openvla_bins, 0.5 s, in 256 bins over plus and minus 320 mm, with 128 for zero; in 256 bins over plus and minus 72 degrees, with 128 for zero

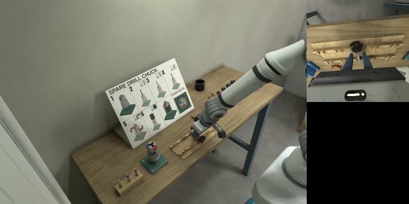R 205 149 1008, -15 56 81, -77 44 -46, 28. Base. Camera 1690, -9 -78 -61

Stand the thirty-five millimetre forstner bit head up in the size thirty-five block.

128 130 130 129 128 128 0 128 128 128
